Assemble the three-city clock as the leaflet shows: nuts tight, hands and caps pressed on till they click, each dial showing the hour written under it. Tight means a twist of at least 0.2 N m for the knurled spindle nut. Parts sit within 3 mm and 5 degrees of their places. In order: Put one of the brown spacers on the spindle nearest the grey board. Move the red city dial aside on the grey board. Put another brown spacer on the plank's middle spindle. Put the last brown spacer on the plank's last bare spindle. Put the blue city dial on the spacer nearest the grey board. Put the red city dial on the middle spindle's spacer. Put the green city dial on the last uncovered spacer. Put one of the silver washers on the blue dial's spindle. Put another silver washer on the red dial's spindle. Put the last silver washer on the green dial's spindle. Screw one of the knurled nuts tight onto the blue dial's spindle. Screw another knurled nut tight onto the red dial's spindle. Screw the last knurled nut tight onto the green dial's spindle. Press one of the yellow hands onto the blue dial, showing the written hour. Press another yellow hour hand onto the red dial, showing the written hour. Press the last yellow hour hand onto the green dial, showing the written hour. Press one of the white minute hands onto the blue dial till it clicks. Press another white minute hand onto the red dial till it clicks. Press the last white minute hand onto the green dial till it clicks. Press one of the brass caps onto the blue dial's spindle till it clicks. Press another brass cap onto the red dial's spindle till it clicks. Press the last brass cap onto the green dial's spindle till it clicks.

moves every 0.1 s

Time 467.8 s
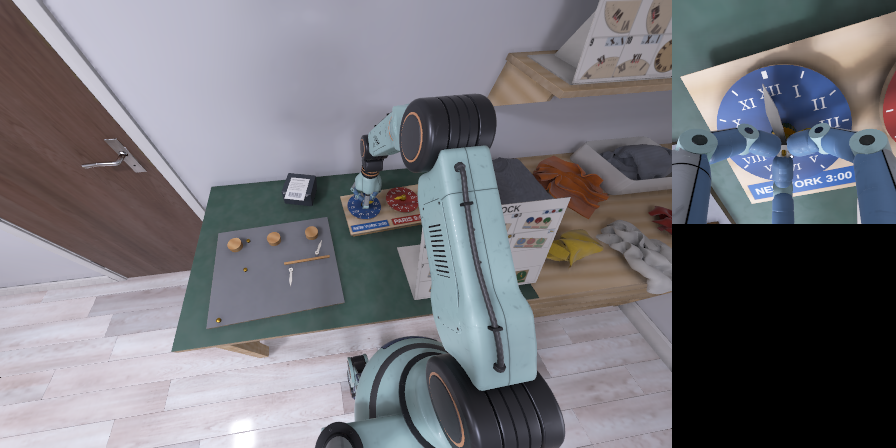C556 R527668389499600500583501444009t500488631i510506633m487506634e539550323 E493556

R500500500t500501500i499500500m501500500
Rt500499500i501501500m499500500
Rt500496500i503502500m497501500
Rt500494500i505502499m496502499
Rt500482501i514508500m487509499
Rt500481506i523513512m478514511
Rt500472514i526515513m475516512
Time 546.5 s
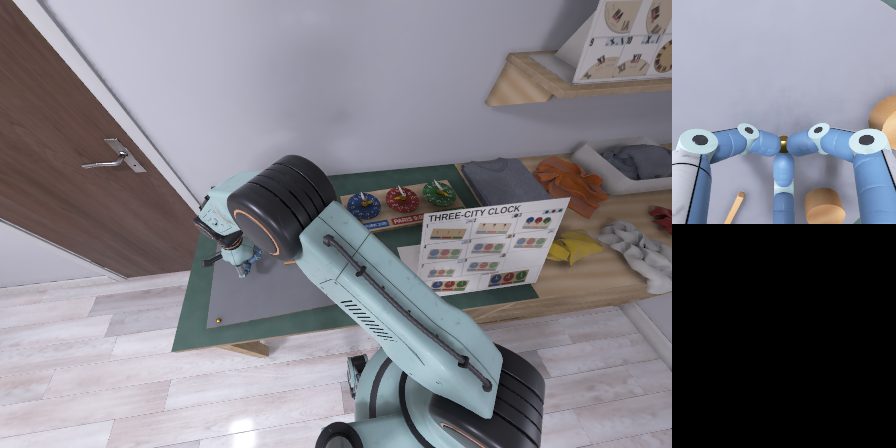C556 R429673328500600500492500600008t500488632i510505632m490506632e484555293 E493556

R546488523500508500500
R549492525499509500500
R549494525499509499500
R549494525500510499500
R549494524500511499500
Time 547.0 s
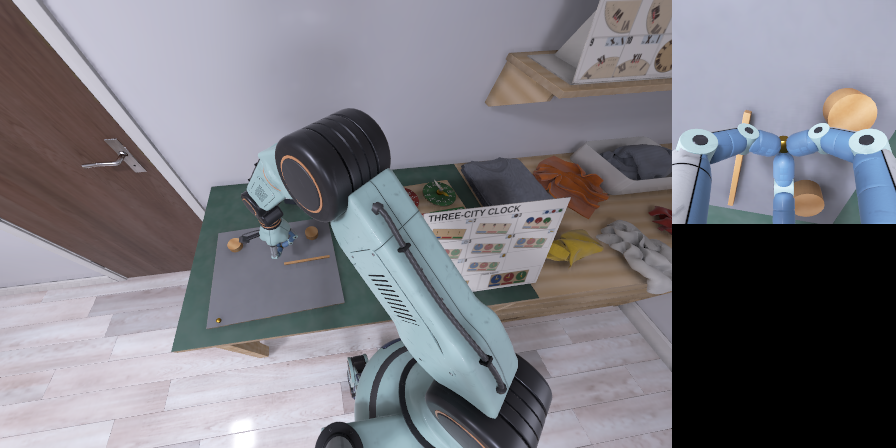C556 R455669342499600499510501599008t500488632i510506632m490506632e499544300 E493556

R549494524500511499500
R549494524500512499500
R549494525500512500500
R549494525501513500500
R549493525501513499500
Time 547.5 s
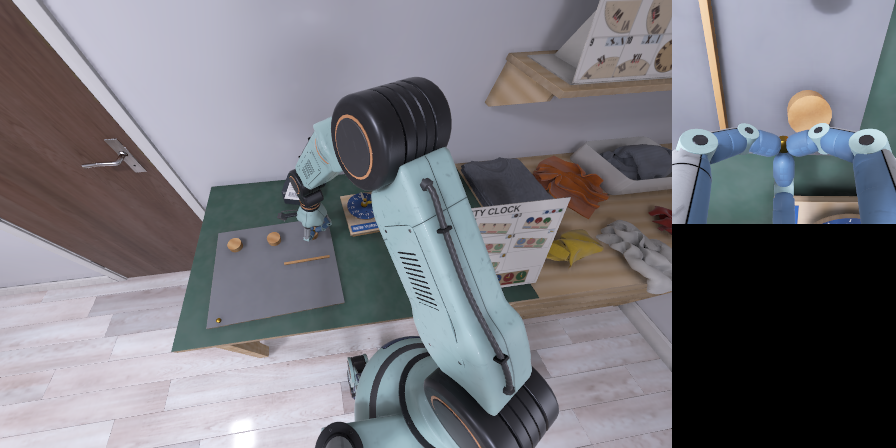C556 R482666355499600500533500594008t500488632i510506632m490506632e514539306 E493556

R548493524500513499500
R549494524500513499500
R549494525500513499500
R549494525500513500500
R549494524500513500500
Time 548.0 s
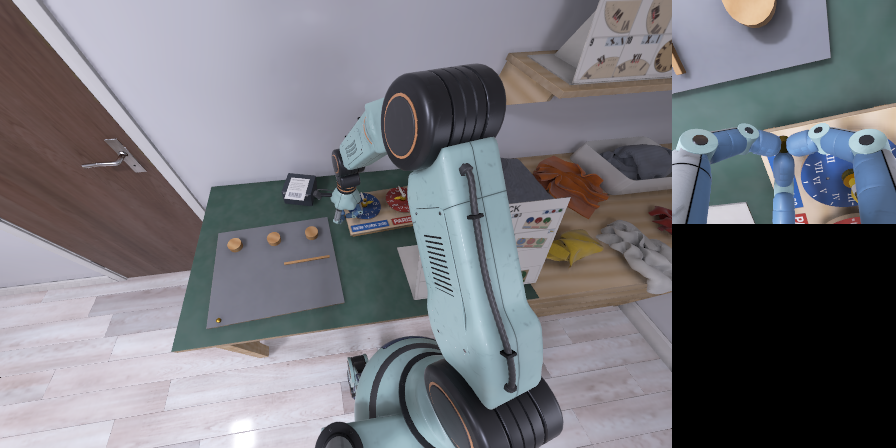C556 R510662369499600500555501583008t500488632i510506632m490506632e528537311 E493556

R549494525500513499500
R549494525500513499500
R549494524500513499500
R549494524501512499500
R548494524501511500500
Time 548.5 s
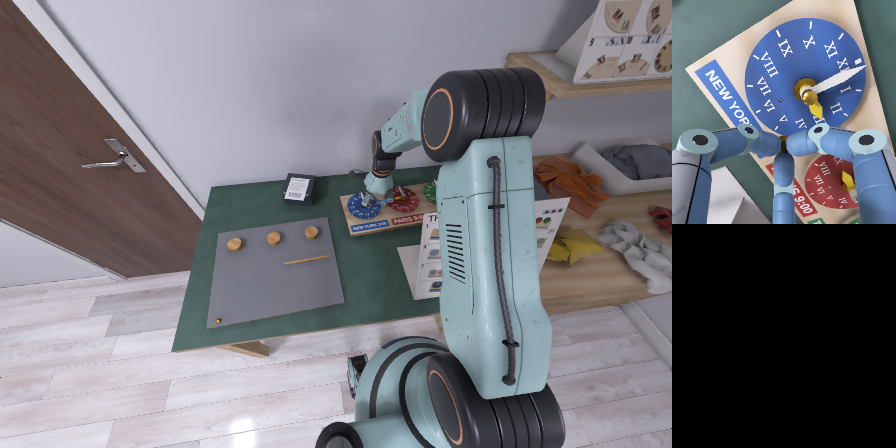C556 R537659382499600500574500568008t500488632i510506632m490506632e542539316 E493556

R549494525500511500500
R549494525500511499500
R548494524500510499500
R542496522500509499500
R535500518501508500500
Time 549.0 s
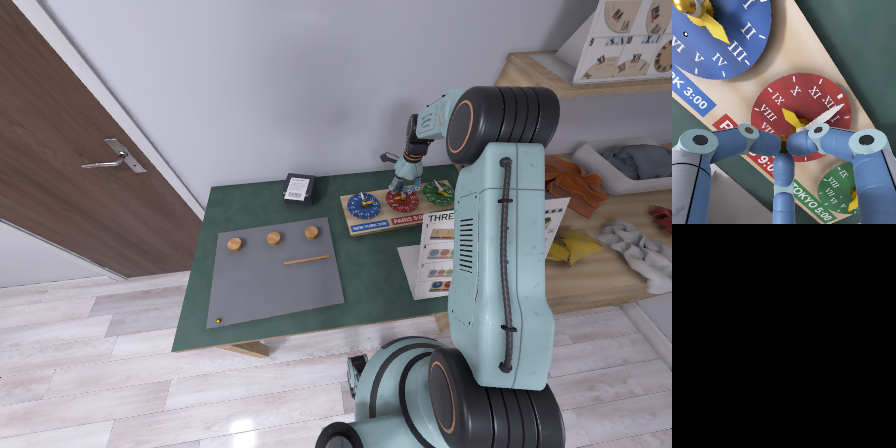C556 R562656395499600500585501552008t500488632i510506632m490506632e555546321 E493556

R521505511501507500500
R509509504500506499500
R502507501500504499500
hold
hold
hold
